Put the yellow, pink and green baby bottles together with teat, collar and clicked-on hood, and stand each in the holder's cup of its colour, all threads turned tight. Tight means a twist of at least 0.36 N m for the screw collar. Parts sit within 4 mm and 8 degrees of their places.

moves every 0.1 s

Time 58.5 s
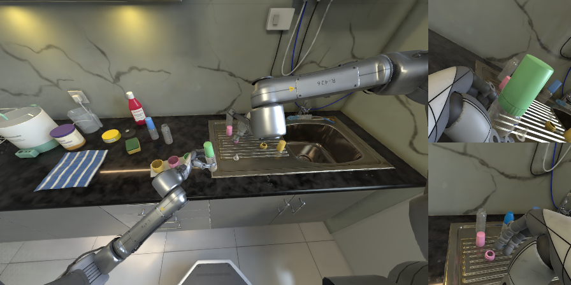C545 R521592363464589528546491588056t513515634i526587635m507587635r489544571e608519319 L495629358591536523523503403033t514475634i525427635m507424635r489423631e403638256

L465473514500496504500t500492498i500504499m500502499
R499500499 L460473515500495504500t499493499i500503500m500502500r500501500
R499500498 L459477515499495503500t499492499e469479514
L461484515499496503500t500489498i499504499e470479511
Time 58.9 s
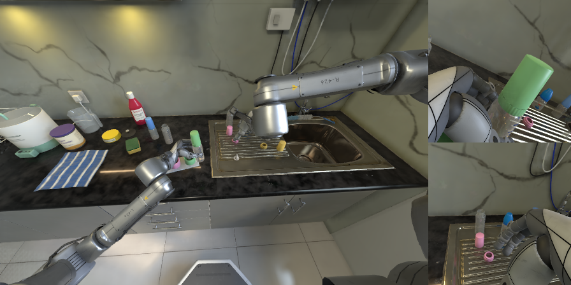C545 R523591363464589528546491588056t513515634i526587635m507587635r489544571e609519319 L478618366587541529530504405035t514476634i525427636m507423635r489423631e391631262

L467493514500496503500t499490498e478484507
L477502510t499493499i500504499e487491501
L487505505t499494499i500503499e494496499
Lt499494498
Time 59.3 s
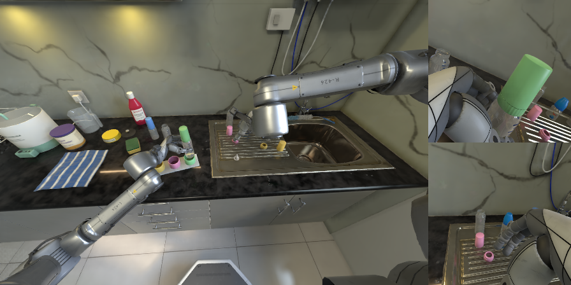C545 R523591363464589528546491588056t513515634i526587635m507587635r489544571e609519319 L467617371585543532533504406035t514476634i525427636m507423636r489423631e384626262

L499501499t499493498m500502499
Lt499492498
Lt499488498i499505499m500503499r500502499
L501500499499500502500t500483497i499508499m500505499r500503499
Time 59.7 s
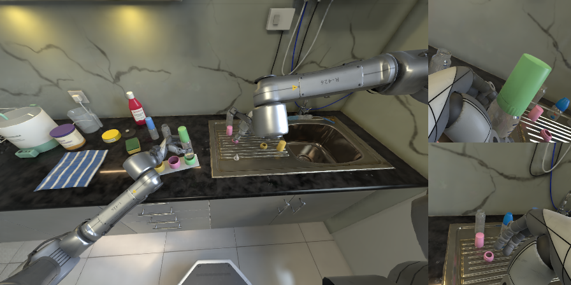C545 R522591363464589528546491588056t513515634i526587635m507587635r489544571e609519319 L467618371584543532533504406035t514476634i525427635m507423635r489423631e384626262

L501501500498500506500t500481496i499509498
L501505500497500506500t499483496
L501511499498500504500t499486497i499507498
L501515499t498489498i499505499m500504499r500502500
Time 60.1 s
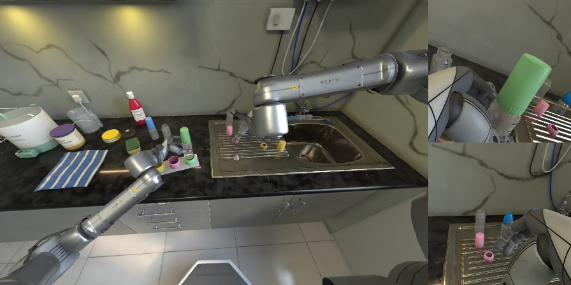C545 R522591363464589528546491588056t513515634i526587635m507587635r489544571e609519319 L467621371581550531533503406033t514474634i525428635m507424635r489423631e384625264

L501516499t498490498i500504499m500503499
L500514499t498491498
L500511499t498492498i500503499m500502499
L500508499t498492499
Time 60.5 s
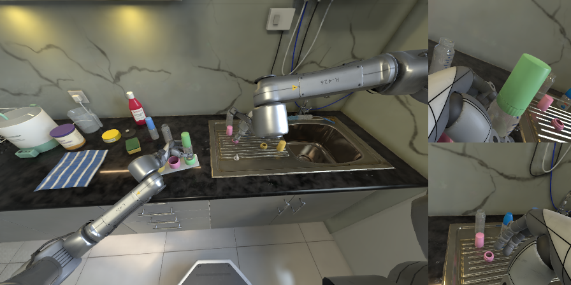C545 R522591363464589528546491588056t513515634i526587635m507587635r489544571e609519319 L467627371581550530533504406034t514475634i525427635m507423635r488423631e386627262

L500505499t498492499m500502500
L500503499t498489498i499504500m500503500
Lt498488497i499504499
Lt498490497
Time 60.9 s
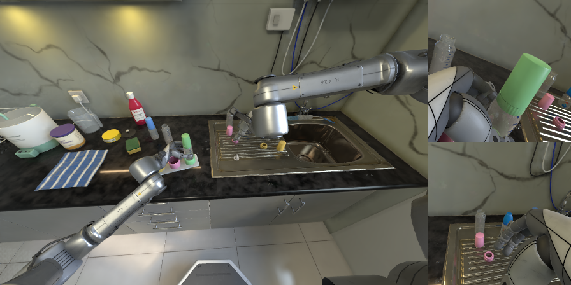C545 R522591363464589528546491588056t513515634i526587635m507587635r489544571e609519319 L467628371581550531533504406034t514475634i525427636m507423636r488423631e386628261

Lt497492498i500504499
Lt497492498
R497497501t500497500i500503500m500502500 Lt498495500i500502500m500501500r500501500
R491493505t499496500i500504500m500504500 L500500499500502500500t500499500i499500500m499500500r500501500
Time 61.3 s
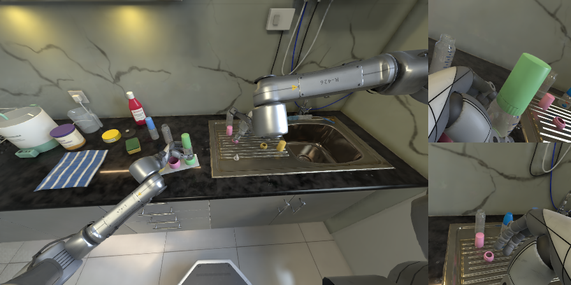C545 R522591363464589528546491588056t513515634i526587635m507587635r489544571e608519319 L467628371581550531533504406034t514475634i526427635m507423636r488423631e386628261

R481493511501499500500 L500500499500503500500t500501500i499499500m500499500r500499500
R470498517501496501500e477502515 L500500500500503500500m500499500
R461504523500493503500e472508518 L500500500500503500500i500499500m500499500r500498500
R456509526500491504500e473514519 L499500500500503500500t500501500i500498500m500498500r500498500
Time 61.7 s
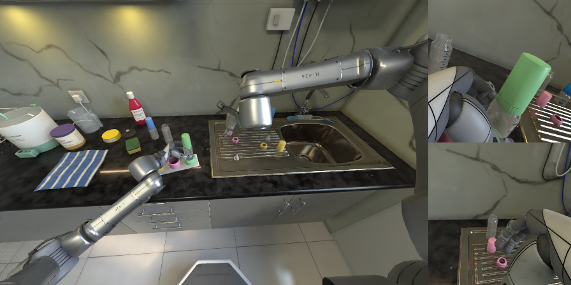C545 R511590371462589526542492590063t512511634i526591635m507591635r489544571e600519325 L467629371582550527529504404037t514477634i525425635m507422636r488422632e384626263

R454512526500490505500e472519519 L500500499500503500500t499504500i500495500m500495500r500495500
R454514526501489505500e471522518 L500499499500503500500t499509500i500490500m500493500r500493500
R454515526501489506500e472522516 L497496498t498511500i500488500m500491500r500490500
R454516525500489506500 L491493495500501499500t498511500i500487500m500490500r500490500
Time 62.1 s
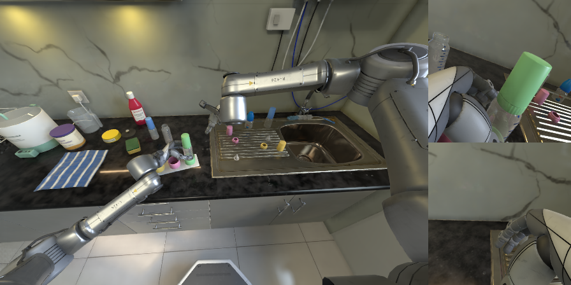C545 R491596382453586519528494596064t512511634i526591635m507591635r489544571e588527332 L467628371583550524526504403053t513485634i525416636m507415636r488414632e381623263

R453515525500489506500 L485489490t499507500r500492500
R453515525500489505500 L477484483500501498500t500503500m500496499
R453515524500489505500 L476482476500501497500e473481479
R452514524500489506500 L481483470501500497500e477485474
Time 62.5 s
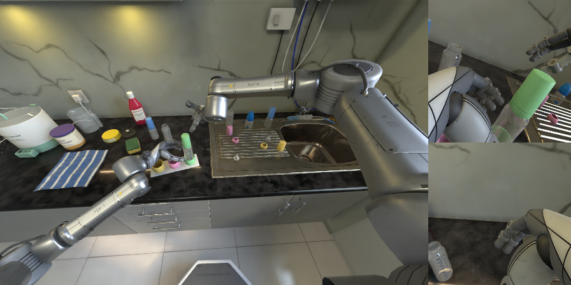C545 R470603392445583509513497599064t512511634i526591635m507591635r489544571e574536337 L458623364585548523525503403067t512491634i525408636m507408635r488407632e372617257

R452513525500489506500 L493487467501500497500e487494473
R453512525499489505500 L506492467500501496500e499504475
R454512525499490505500 L520497469500501496500e511515480
R455512524500492505500 L533501473500501495500e524525485
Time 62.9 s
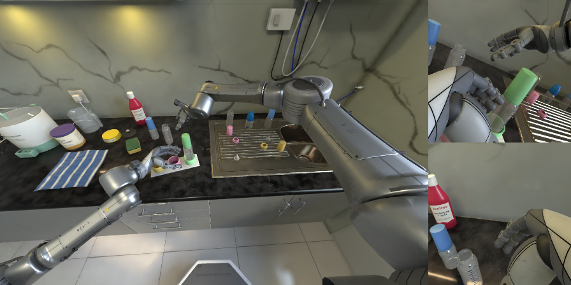C545 R450608403440580498496500600064t512511634i526591635m507591635r489544571e556546340 L460619351587543523525502403067t512491634i525408636m507408635r488407632e371619246

R461512520500495504500 L543504478501501495500e535532492
R472512514501498503500 L549505486501501495500e542533499
R483510508501499502500 L551506494500501495500e546531506
L551506504500502495500
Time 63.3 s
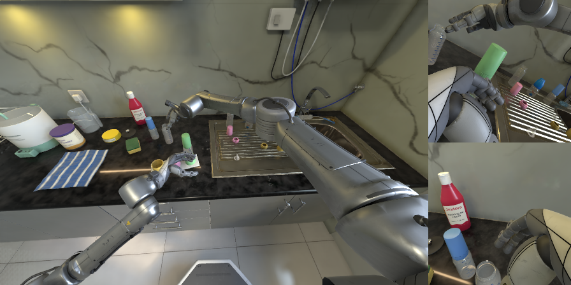C545 R436613409437578494491500600064t512511634i526591635m507591635r489544571e541558337 L479621345590537523524501403067t512491634i525408636m507408635r488407632e388632243

L548506513500501496500
R502499499 L540504522500501496500
L530504524
L519506520501500498500
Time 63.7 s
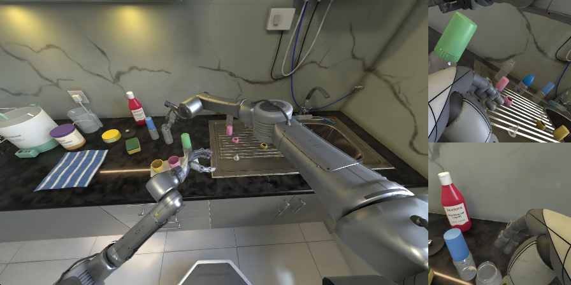C545 R436614409437577494491500600064t512511634i526591635m507591635r489544571e539559337 L494623352592532521523500403067t512491634i525408636m507408635r488407632e404639252

L511506512
L505503505
hold
hold
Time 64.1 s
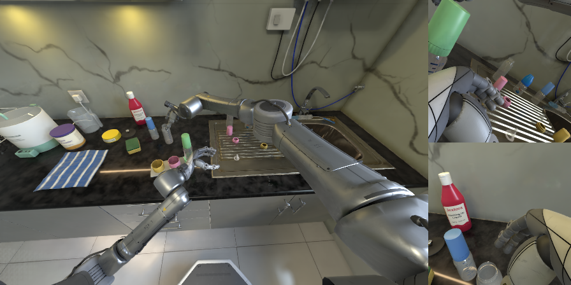C545 R435614409437577494491500600064t512511634i526591635m507591635r489544571e539559337 L498625357593530522523500403067t512491634i525408636m507408635r488407632e408640254

hold
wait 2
R502498497
hold
hold
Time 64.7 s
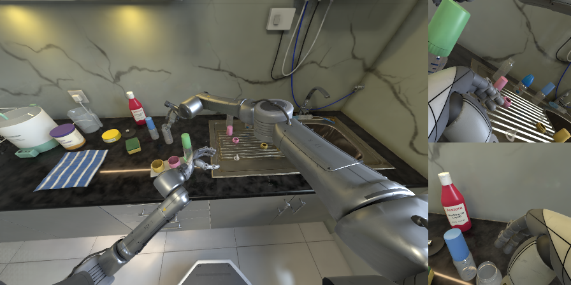C545 R436614409437577494491500600064t512511634i526591635m507591635r489544571e540559337 L498625357593530522523500403067t512491634i525408636m507408635r488407632e408640254

hold
R497509497t501504500i500497500m500497500
R493519496t501507500i500493500m500493500
R492522496t502510500i500490500m500490500
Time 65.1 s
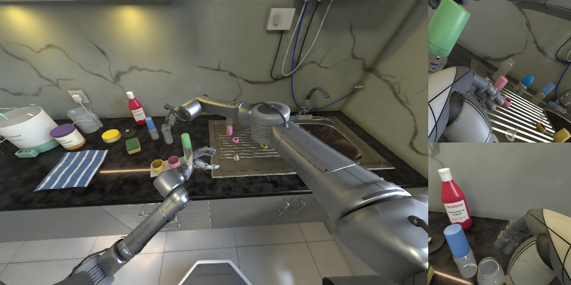C545 R434618409437577494491500600058t513514634i526588635m507588635r489544571e537562336 L498625357593530522523500403067t512491634i525408636m507408635r488407632e408640254

R493518497t502511500i500489500m500489500
R496513497500501501500t500502500i500497500m500496500
R498507497t500510498i499495499m500495498r500500499
R500503497t502525493i499488497m500488496r500500497
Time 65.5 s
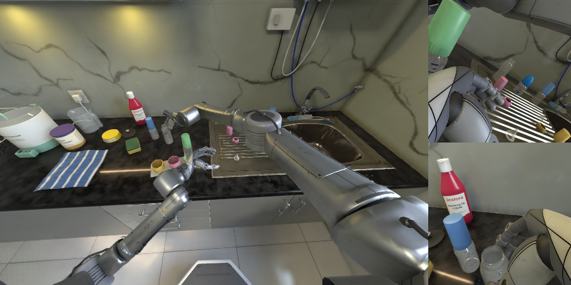C545 R432624408436577494491500600041t514522634i526580635m507579635r489544571e534566335 L498625357593530522523500403067t512491634i525408636m507408635r488407632e408640254

R500501498t504540486i498479495m499481493
Rt504540485i498478494m499480493r500500497
R501500498t504539485i498478494m499480493r500500497
Rt503536487i498480495m500482494r500500497
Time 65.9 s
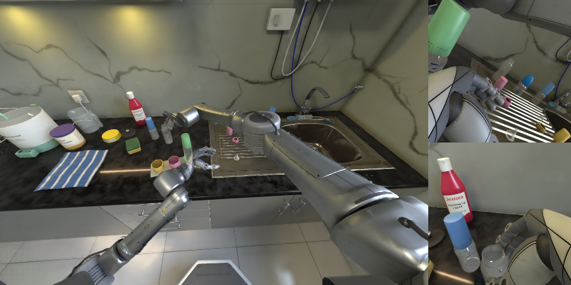C545 R431625408436577495491500600033t515527633i526576635m506576634r489544567e533567335 L498625357593530522523500403067t512491634i525408636m507408635r488407632e408640254

Rt502532489i498483496m500485495r500500497
R502499498t501526492i498487497m500488497r500501497
R507493494t501520495i498490498m500491498r500501497
R515486490t500516496i499492498m500493498r500501497
